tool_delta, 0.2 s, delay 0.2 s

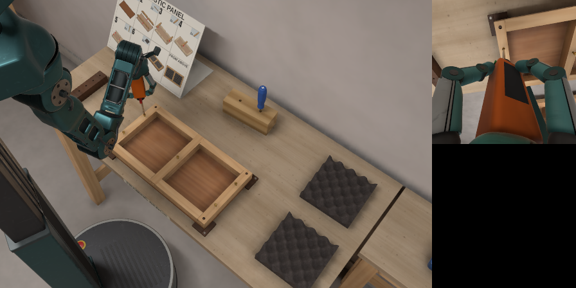R -256 1163 974, 1 100 -3, 17 -3 -98, 39, tips 0 -24 151, 25 14 152, -27 15 152. Base. Camera 1351, 0 84 55, 100 0 0

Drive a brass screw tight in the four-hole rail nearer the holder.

R500501509500500500485t500522489i460484475m541484475 B500500500
